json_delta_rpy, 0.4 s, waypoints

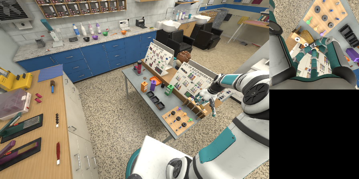R 579 -99 279, 0 0 -100, 73 68 0, 93, tips 0 -119 127, 18 -3 144, 13 18 147, -14 18 146, -17 -3 143. Base. Head 25 50. Camera 10 213 904, 58 27 -77, 42 -91 0

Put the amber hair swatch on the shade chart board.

{"arm": {"position": {"x": 0.9, "y": 7.3, "z": 0.2}, "rotation": {"roll": -0.4, "pitch": 0.1, "yaw": 0.0}, "thumb": {"thumb_x": 0.0, "thumb_y": 0.0, "thumb_z": 0.2}, "index": {"index_x": -13.6, "index_y": 0.5, "index_z": -7.6}, "middle": {"middle_x": 0.1, "middle_y": 0.2, "middle_z": 0.1}, "ring": {"ring_x": 0.2, "ring_y": -0.2, "ring_z": -0.1}, "little": {"little_x": 13.7, "little_y": 1.2, "little_z": -7.7}}, "base": {"forward": 3.0, "left": -28.2, "turn_left": 0.0}}
